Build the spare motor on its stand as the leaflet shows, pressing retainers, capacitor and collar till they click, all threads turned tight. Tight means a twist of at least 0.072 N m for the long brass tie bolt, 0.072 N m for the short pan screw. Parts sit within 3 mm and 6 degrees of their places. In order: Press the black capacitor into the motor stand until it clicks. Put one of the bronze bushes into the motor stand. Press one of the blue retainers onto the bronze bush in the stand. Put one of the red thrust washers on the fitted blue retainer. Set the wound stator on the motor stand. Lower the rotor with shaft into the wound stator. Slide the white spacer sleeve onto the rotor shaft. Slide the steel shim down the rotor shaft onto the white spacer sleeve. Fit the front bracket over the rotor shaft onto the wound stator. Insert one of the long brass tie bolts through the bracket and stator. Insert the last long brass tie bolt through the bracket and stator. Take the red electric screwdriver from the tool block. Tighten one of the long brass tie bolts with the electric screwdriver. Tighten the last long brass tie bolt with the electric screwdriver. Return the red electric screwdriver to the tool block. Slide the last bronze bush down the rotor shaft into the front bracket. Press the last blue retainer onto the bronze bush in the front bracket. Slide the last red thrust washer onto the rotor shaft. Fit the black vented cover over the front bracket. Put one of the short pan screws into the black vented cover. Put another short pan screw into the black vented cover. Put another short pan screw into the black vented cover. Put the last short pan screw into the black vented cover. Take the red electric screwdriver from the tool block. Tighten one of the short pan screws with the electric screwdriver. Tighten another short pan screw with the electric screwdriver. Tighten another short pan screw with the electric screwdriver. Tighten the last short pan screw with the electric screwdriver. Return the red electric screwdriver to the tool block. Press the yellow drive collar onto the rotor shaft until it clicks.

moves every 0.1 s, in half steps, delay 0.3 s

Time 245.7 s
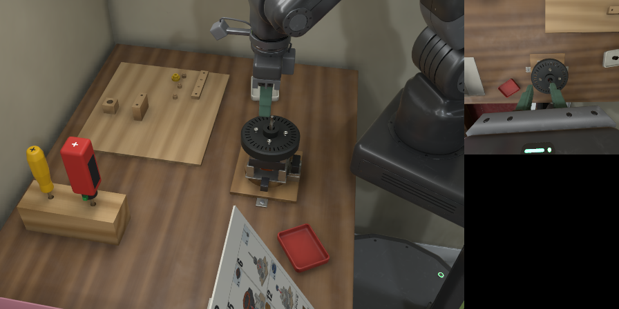C544 R510653440500600500511500599055e575528445

R407486463
R407486463500502500500
R407486463500504500500
R408486465
R408486465500502503500
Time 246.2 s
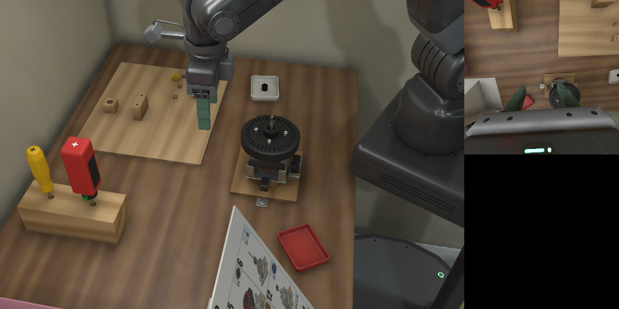C544 R484649430501600500513500599064e558535439

R410484464500504503500
R409484462
R407486463500502500500
R408486465500504500500
R413486464498504501500
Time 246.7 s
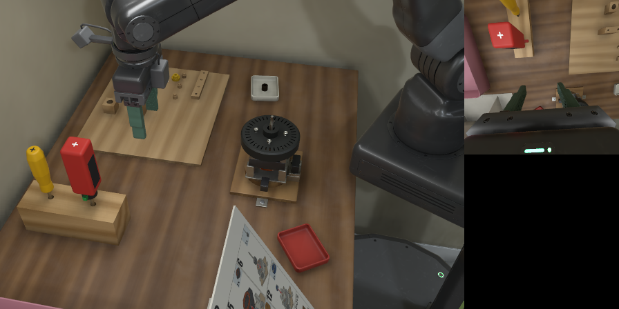C544 R458645419500600500516500599064e541546432

R429490470
R448496478
R473498490
hold
hold
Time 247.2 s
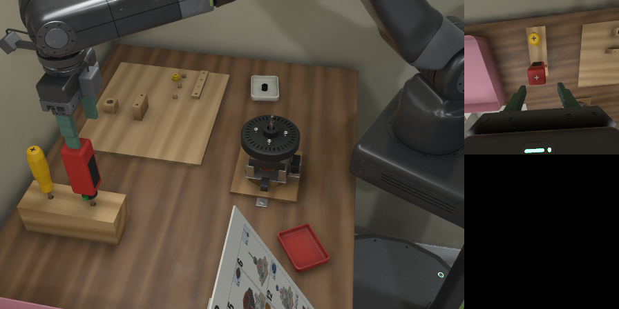C544 R436643411501600500518500598064e525562426

hold
hold
hold
R504496499
hold
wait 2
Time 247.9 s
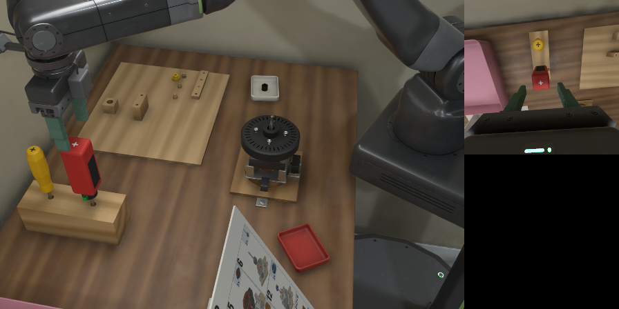C544 R435643410500600500518500598064e524563426

R500524500
R500552500
R500570500
R501572502
R504572502
R504566502
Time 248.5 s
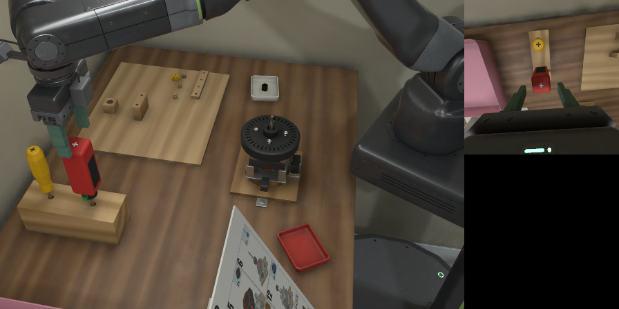C544 R435650410501600500518500598064e522566425

R503546500
R503526500
R503510500
hold
hold
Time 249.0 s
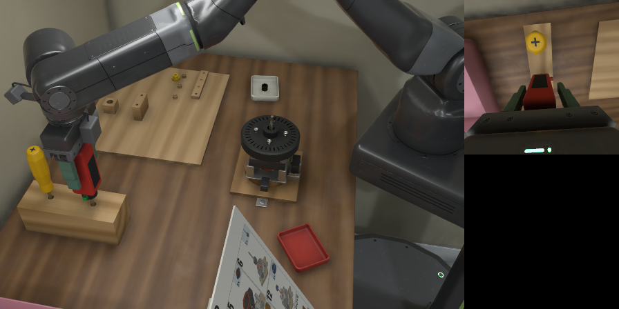C544 R435667410500600500518500598064e519571424

R503496500501500502469
hold
R503498498500500500500
hold
R503498500
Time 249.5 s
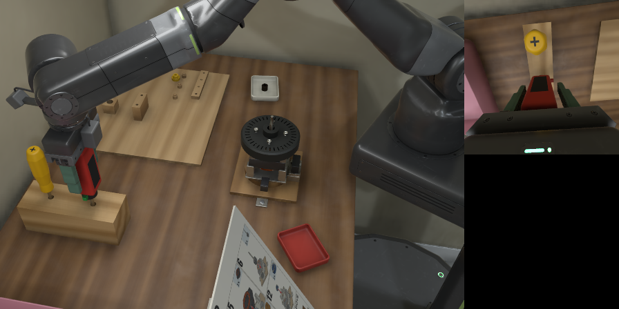C544 R435668410500600500518500598064e519571424

hold
R503494500
R503470500
R503442500
R503424500
R504418502
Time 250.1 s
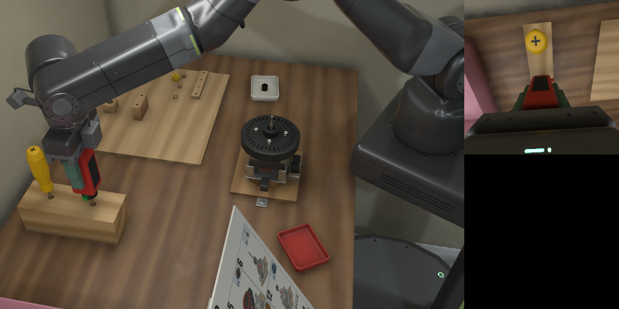C544 R435668410500600500518500598042e519570424

R515412507
R533414511
R561432520
R585456530
R600472537
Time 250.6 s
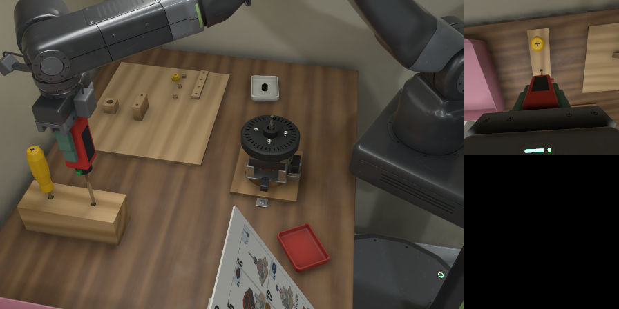C544 R437647411500600500518500598042e526560427

R604480539
R603482537
R603482537
R603482537
R603482537
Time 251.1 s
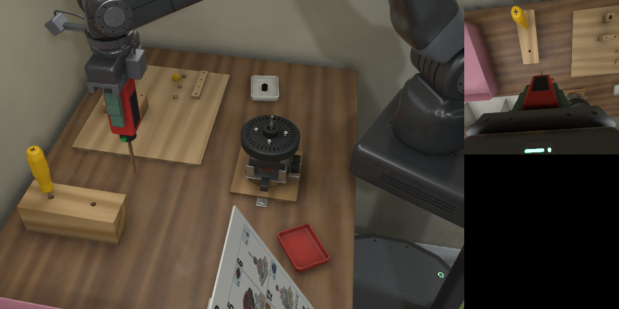C544 R461638420500600500518500598042e548541434

R601484538
R601484538
R601482538
R603482537
R600486537
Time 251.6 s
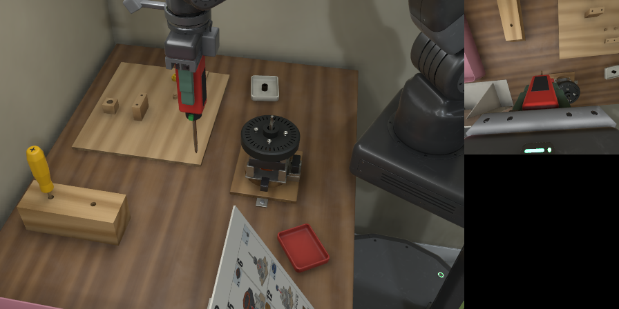C544 R489634430500600500518500598042e572530443

R594492536
R570506526
R540518515
R515516507
hold
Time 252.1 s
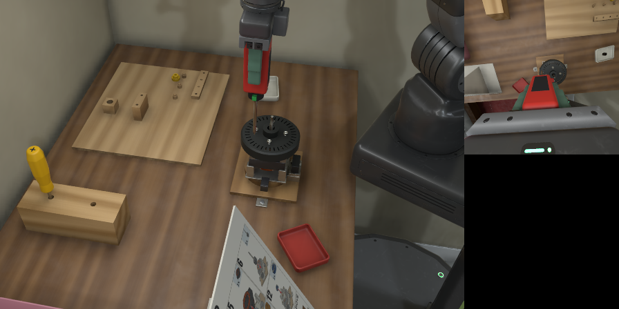C544 R515632440499600500518500598042e594525451

hold
R500496500
hold
hold
hold
R498498501
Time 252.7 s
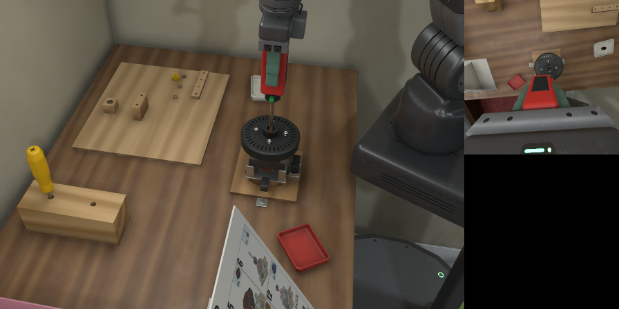C544 R518634441500600500518500598042e595525452

hold
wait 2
R503508500
R503518500
R502516499
R503510500
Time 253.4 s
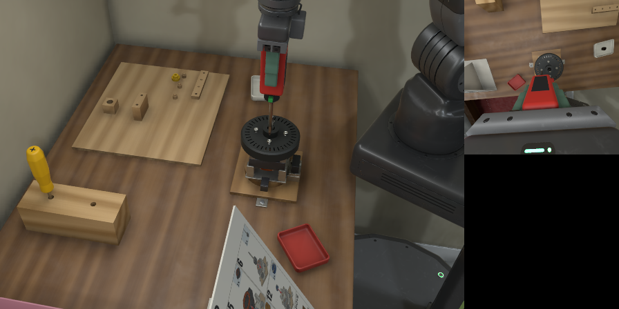C544 R518635441500600500518500598042e594525451

R501510502
R501510502
R501512502
R501514502
hold
